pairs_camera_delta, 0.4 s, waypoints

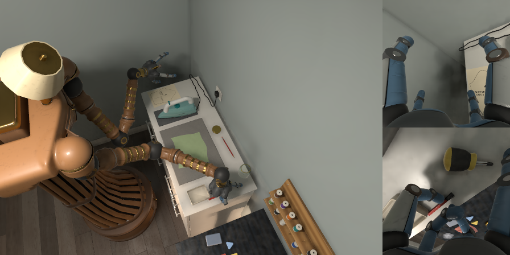R 172 413 1600, 4 59 81, 39 73 -55, 20, tips 0 -20 163, 146 0 157, 0 20 163, 26 0 116. L -202 -418 1859, 56 -31 77, 77 54 -34, 195, tips 0 110 179, 110 0 179, 0 -110 179, -110 0 179. Camera 1586, -1 -53 -85

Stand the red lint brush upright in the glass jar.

R: position x=+0 y=+3 z=+5 rotation rx=+0.0 ry=+0.1 rz=-0.1 grip=-1 thumb thumb_x=+0 thumb_y=+0 thumb_z=+1 index index_x=+0 index_y=+0 index_z=+0 middle middle_x=+0 middle_y=+0 middle_z=+0 ring ring_x=-1 ring_y=+0 ring_z=-3 | L: position x=+0 y=+0 z=+0
